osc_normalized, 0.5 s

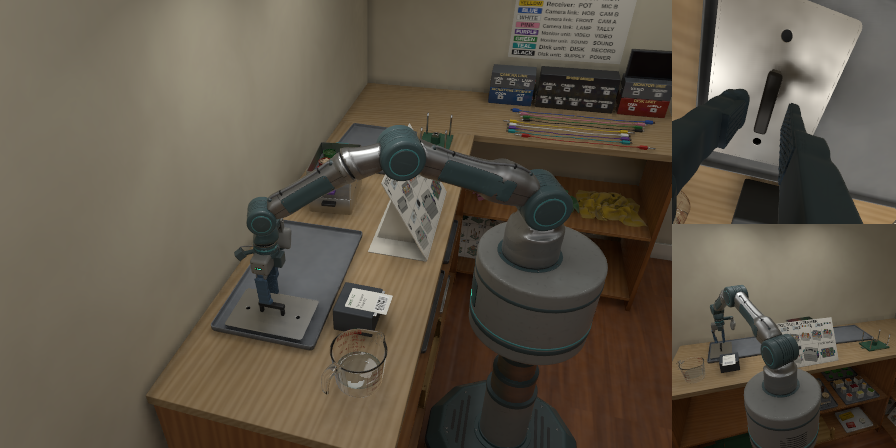R 697 276 86, 0 0 -100, 2 -100 0, 34. Base. Camera 151 1312 1116, 26 -77 -58, -95 -30 -3

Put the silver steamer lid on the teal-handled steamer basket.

[-0.016, 0.026, -0.162, -0.003, 0.002, -0.010, 0.24, 0.000, 0.000, 0.000]
